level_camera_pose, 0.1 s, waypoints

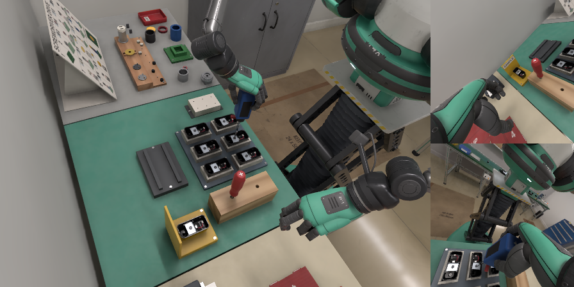R 152 582 594, 10 99 4, 100 -10 1, 36, tips 12 21 124, 22 71 125, 4 73 125, -13 66 122, -27 67 109. L 251 574 237, 0 100 3, 98 0 20, 54, tips 15 -12 124, 23 -81 125, 6 -81 126, -10 -40 66, -21 -40 59. Base. Camera 1584, 9 80 59, 99 -11 0
R538645399510599504600490501036t500500500i500500500m500500500r500500500l500500500 L563644309500600503598500520054t500500500i500500500m500500500r500500500l500500500 B500500500

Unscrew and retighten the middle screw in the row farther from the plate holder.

R538645399511599497584489447021t506542483i498478493m500486496r501496499 Lt500501500
